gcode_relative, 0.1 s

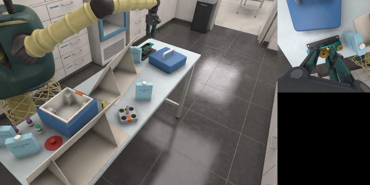R 901 -221 1003, -1 1 -100, -100 9 1, 24. Base. Camera 184 -1340 1589, 37 65 -67, 88 -47 4

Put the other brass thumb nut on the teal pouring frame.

G91 G1 X8.9 Y11.0 Z-4.5 A-0.1 B0.0 C3.3 S0.0
